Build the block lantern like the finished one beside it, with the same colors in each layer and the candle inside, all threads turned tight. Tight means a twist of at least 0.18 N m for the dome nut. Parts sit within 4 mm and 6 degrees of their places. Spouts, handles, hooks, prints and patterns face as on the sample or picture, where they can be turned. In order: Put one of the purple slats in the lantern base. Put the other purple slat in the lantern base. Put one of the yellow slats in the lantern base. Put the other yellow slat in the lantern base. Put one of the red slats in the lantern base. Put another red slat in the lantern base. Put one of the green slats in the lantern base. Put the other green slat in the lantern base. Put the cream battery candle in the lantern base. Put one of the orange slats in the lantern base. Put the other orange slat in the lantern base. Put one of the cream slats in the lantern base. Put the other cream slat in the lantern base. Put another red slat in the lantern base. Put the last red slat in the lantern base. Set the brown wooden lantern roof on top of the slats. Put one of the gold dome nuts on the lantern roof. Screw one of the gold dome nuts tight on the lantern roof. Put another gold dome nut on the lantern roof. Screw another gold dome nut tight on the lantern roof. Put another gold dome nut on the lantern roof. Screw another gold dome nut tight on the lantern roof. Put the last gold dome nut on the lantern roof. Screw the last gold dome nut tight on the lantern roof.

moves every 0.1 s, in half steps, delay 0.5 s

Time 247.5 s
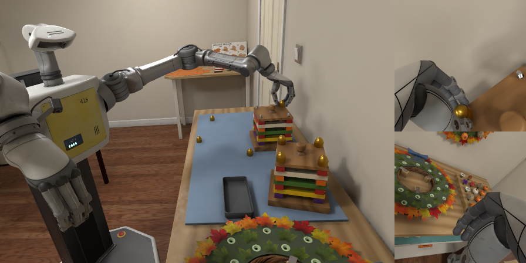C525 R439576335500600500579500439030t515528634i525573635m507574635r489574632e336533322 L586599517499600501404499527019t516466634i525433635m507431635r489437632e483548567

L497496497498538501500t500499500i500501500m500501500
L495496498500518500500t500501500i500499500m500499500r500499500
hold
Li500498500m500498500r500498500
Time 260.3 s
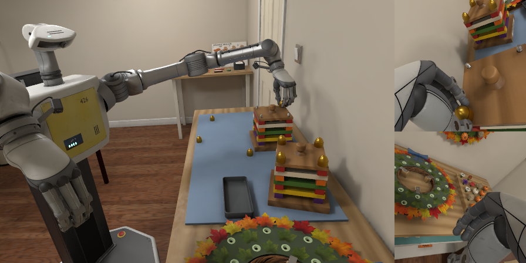C525 R439577335500600500579500439030t515528634i525573635m507574635r489574632e336533322 L586599517501600499462501593021t515469634i525432636m506432635r488437632e493555551

Lt499505500r500491500
Lt500501500
L496498501500492500500
L496498501500478500500
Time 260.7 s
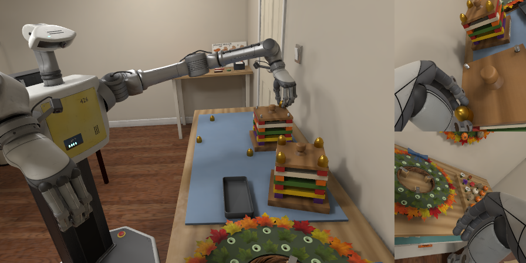C525 R439576335500600500579500439030t515528634i525573635m507574635r489574632e335533322 L586599517500600500463500593025t515470633i525430636m506430635r488434632e493554549

L497496503502450499500
L496496501501420497500
L496498499499406498500
L495498498497404499500
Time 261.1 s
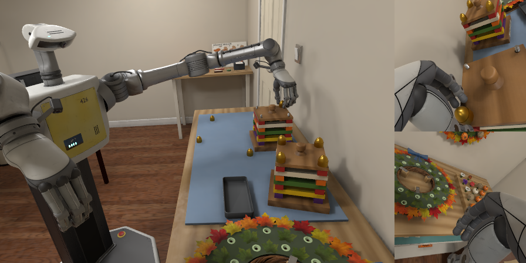C525 R439576335500600500579500439030t515528634i525573635m507574635r489574632e335533322 L586599517500600500463500593037t514476634i525424636m506423635r488423632e493554549

L499498496499402498500
L499500496499400498500
L499498498501400497500
L498496501501398497500
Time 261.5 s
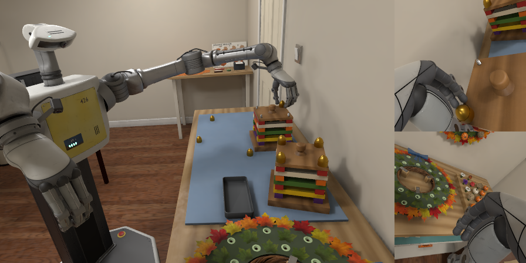C525 R439576335500600500579500439030t515528634i525573635m507574635r489574632e335533322 L586599518499600501427499568036t514476634i525424636m506423635r488422632e485551565

L498496501501398497500t501496500i499505500m500504500r500505500
L498496501502398499500t501492500i499508500m500507500r500508500e543508414
L497498499503410501500t502490500i500506500m500510500
L497496499503428501500t501496500i500506500m500506500r500506499
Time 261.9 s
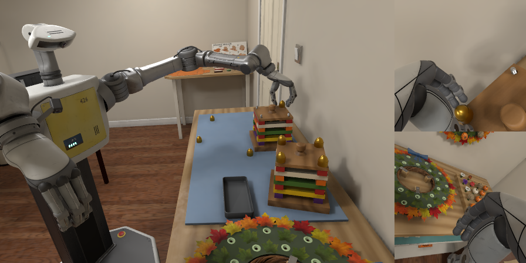C525 R439577335500600500579500439030t515528634i525573635m507574635r489574632e336533322 L586599517499600499400499501036t514476634i525424636m506423635r488422632e485550565

L498496501503454501500t500500499i500502500m500501500r500506500
L496498501502480499500t500494498i499505498m500501498r500506500
L496498501502508499500t501487496i499507497m500504497
L496496501502534499500t501489497i499506498m500504498
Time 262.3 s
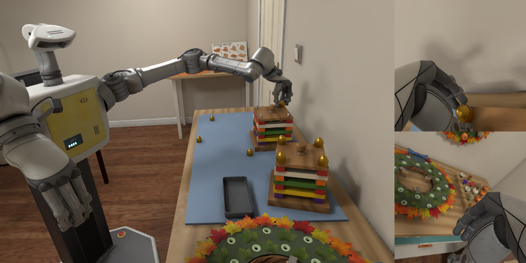C525 R439577335500600500579500439030t515528634i525573635m507574635r489574632e336533322 L586599518500600499426499433025t515470634i525430636m506429636r488428632e492552551

L496496501500562500500t501488497i499507498e477488555
L496496501500590500500t501487497i499508498m500504499
L496496501500608500500t501486496i499509497m500505498
L496498501498612501500t501486496
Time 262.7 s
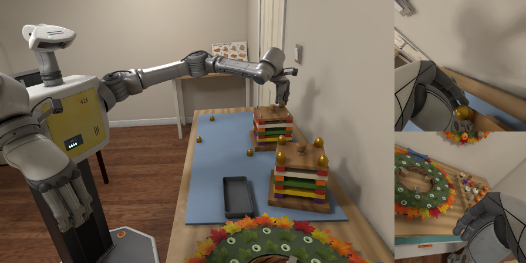C525 R439577335500600500579500439030t515528634i525573635m507574635r489574632e335533322 L586599517500600499447499415021t515469634i525432636m506431636r488435632e495553544

L498496501498610501500t501486496i499510497m500507498r500501500
L498496501497608499500t501486496
L498496501497604499500t501485496
L498496501497600499500t501485496e517506477
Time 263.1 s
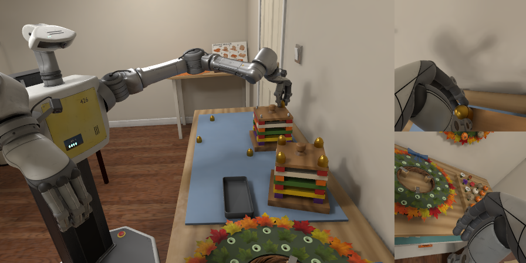C525 R438576335500600500579500439030t515528634i525573635m507574635r489574632e335533322 L586599517500600501411500454019t516467634i525432635m507431635r488437632e488551560

L498496501498596501500t501485496
L497496499500588500500t501485496
L497496499497576499500t500489497i499507498m500505498
L497496497497552499500t500496499i500502500m500501500
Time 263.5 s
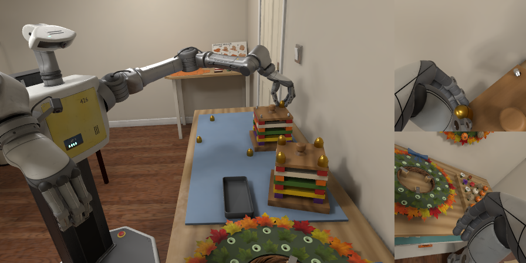C525 R439576335500600500579500439030t515528634i525573635m507574635r489574632e336533322 L586599517499600501405499532019t516466634i525433635m507431635r488438632e484551567

L497496497498528501500t500500499i500499500m500499500
Lt500500499r500499500
L496498499500504500500i500499500m500499500r500498500
Lt500499500i500498500m500498500r500498500
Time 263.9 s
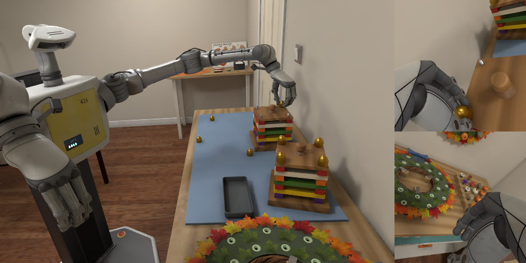C525 R439576335500600500579500439030t515528634i525573635m507574635r489574632e336533322 L586599517500600501441499580019t516467634i525433635m507431635r488438632e488553560

Lt500502500i500496500m500496500r500496500
Lt499506500i500493500m500494500r500492500
Lt499507500i500494500m500495500r500490500
Lt499504501r500490500
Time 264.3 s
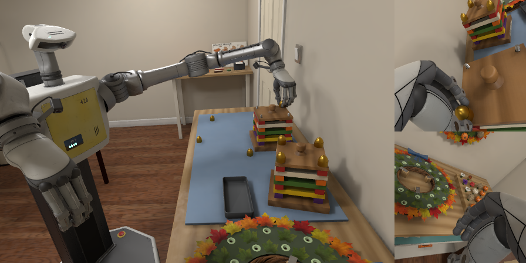C525 R439576335500600500579500439030t515528634i525573635m507574635r489574632e336533322 L586599517500600500463500593022t515469634i525432635m507431635r488437632e493555550

L496498499500498500500r500494500
L496498499500490500500
L498498501500476500500t500499500
L498496501502450499500i499499500
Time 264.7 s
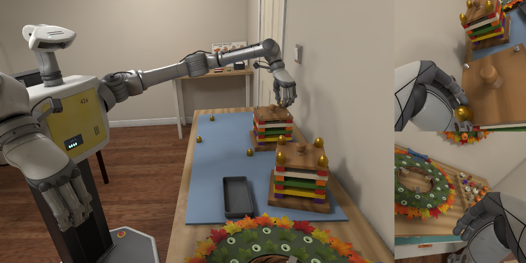C525 R439576335500600500579500439030t515528634i525573635m507574635r489574632e335533322 L586599517500600500464500593029t515472634i525428635m507426635r488432631e493555550

L496496501502426499500e462480571
L494498500499412498500
L495498498497410499500
L497498497497410499500
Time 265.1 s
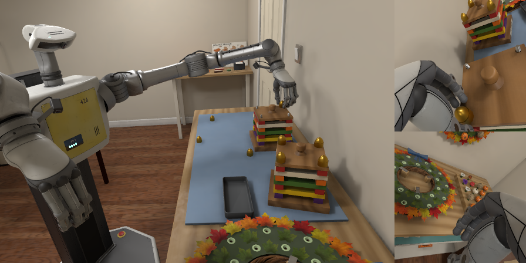C525 R439577335500600500579500439030t515528634i525573635m507574635r489574632e336533322 L586599517500600500461500592036t514476635i525424635m507423636r488423632e493555551

L499498496499410498500t500498500i500501500m500502500r500502500
L499498498501410497500t501495500i500505500m500505500r500505500e511496479
L500498500501410497500t501492500i500508500m500508500r500508500
L498496501501424497500t501495500i500510500m500506500
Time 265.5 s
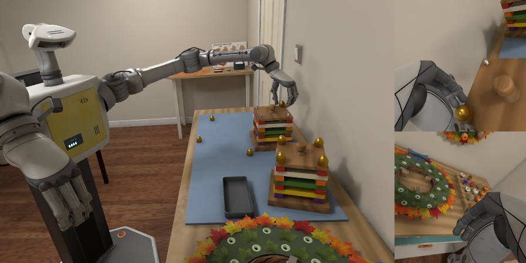C525 R438576335500600500579500439030t515528634i525573635m507574635r489574632e335533322 L586599518499600501417499555036t514475634i524423635m507423636r488422632e484550567

L497496499502442499500t501495500i500505500m500506500r500506500
L498498501502466499500t500498499i500501499m500501499r500506500
Lt501492497i500503498m500503498
L496498501501516502500t501485496i499506498m499505498
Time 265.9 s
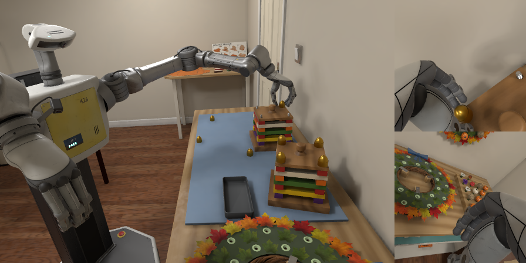C525 R439577335500600500579500439030t515528634i525573635m507574635r489574632e336533322 L586599517499600499400499492029t515472634i524426636m507427636r488426632e485549564

L496496501501540502500t501483495i499508498m499506498e491494516
L496496501500566500500t501485496
L497498503500588500500t501485495i499508497m500507497r500501500
L499498503500598500500t501485495
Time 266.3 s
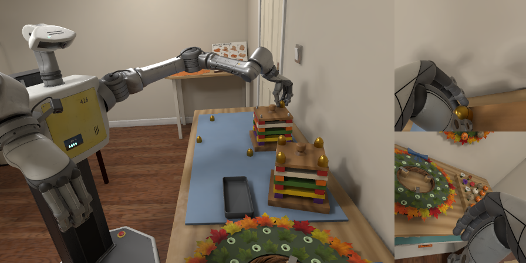C525 R439577335500600500579500439030t515528634i525573635m507574635r489574632e336533322 L586599517501600500410500457021t515468634i525432635m507430636r488435632e488550559

L499496503497600499500t501485496i499508498
L498496501497598499500t501485496m500507498
L500496500499598498500t501485496
L500496500500590500500t501485495
